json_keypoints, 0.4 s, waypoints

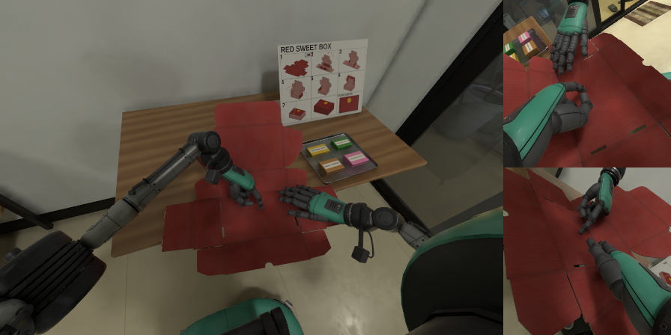R 334 -299 685, 20 14 -97, 79 57 25, 29, tips 55 104 74, 27 143 97, 4 153 102, -18 145 98, -40 123 85. L 425 -114 717, -23 20 -95, 20 97 15, 0, tips 33 -78 94, 26 -114 120, 5 -40 64, -10 -37 59, -22 -37 54. Base. Head -20 41. Camera 153 -28 1245, 58 -25 -77, -33 -94 6
{"right": {"points": [310.3, -316.4, 801.2, 315.2, -313.3, 678.9, 353.8, -285.5, 691.0], "thumb": [55.4, 104.1, 74.3], "index": [26.8, 143.0, 96.7], "middle": [4.5, 153.2, 102.0], "ring": [-17.7, 144.7, 97.5], "little": [-39.8, 123.2, 84.8]}, "left": {"points": [452.6, -137.3, 831.4, 426.5, -103.8, 718.7, 422.5, -123.2, 715.6], "thumb": [32.9, -77.8, 94.3], "index": [26.2, -114.4, 119.6], "middle": [5.5, -40.3, 63.8], "ring": [-9.7, -37.4, 58.8], "little": [-21.8, -37.2, 54.4]}, "base": [0.0, 0.0, 0.000], "head": [-0.341, 0.722]}

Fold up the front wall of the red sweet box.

{"right": {"points": [317.8, -297.6, 771.8, 323.6, -294.7, 649.5, 362.0, -267.1, 661.8], "thumb": [55.5, 104.3, 74.5], "middle": [4.5, 152.7, 102.3]}, "left": {"points": [451.4, -121.1, 825.5, 425.7, -84.6, 713.7, 421.7, -103.9, 710.1], "thumb": [33.2, -78.5, 95.1], "index": [27.7, -104.2, 122.5], "middle": [5.4, -40.4, 64.4], "ring": [-9.7, -37.5, 58.7], "little": [-21.7, -37.2, 54.3]}, "base": [0.0, -0.1, 0.000]}
